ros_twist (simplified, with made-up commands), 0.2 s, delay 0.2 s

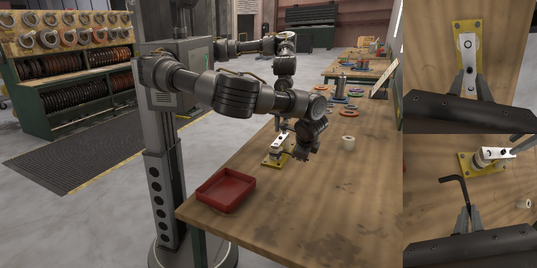R 567 -123 125, -11 56 -82, 20 82 54, 8. L 473 88 133, 0 0 -100, -89 45 0, 27. Base. Camera 577 -1005 592, -38 83 -40, 92 39 -7

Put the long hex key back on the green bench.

right_twist: {linear: {x: 0.017, y: -0.154, z: -0.076}, angular: {x: -0.67, y: -0.04, z: -0.17}}
right_gripper: {position: 0.000}
left_twist: {linear: {x: 0.000, y: 0.000, z: 0.000}, angular: {x: 0.00, y: 0.00, z: 0.00}}
left_gripper: {position: 0.027}
cmd_vel: {linear: {x: 0.000, y: 0.000}, angular: {z: 0.00}}
